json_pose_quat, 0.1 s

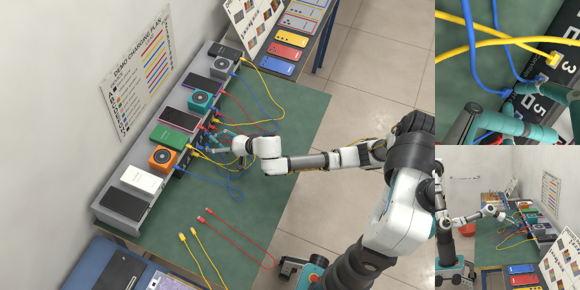R 656 -218 19, 81 -3 -58, 58 -3 82, 46, tips 0 54 154, 15 9 199, -15 9 199. Base. Camera 223 572 1385, 25 -49 -83, -90 -44 -1
{"arm": {"position": [0.656, -0.218, 0.019], "rotation": [0.330, 0.642, 0.615, 0.318], "gripper": 0.046, "thumb": [0.000, 0.054, 0.154], "index": [0.015, 0.009, 0.199], "middle": [-0.015, 0.009, 0.199]}, "base": [0.000, 0.000, 0.000]}

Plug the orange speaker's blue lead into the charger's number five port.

{"arm": {"position": [0.651, -0.220, 0.015], "rotation": [0.328, 0.653, 0.609, 0.309], "thumb": [0.000, 0.053, 0.154], "index": [0.014, 0.008, 0.199], "middle": [-0.016, 0.009, 0.199]}}
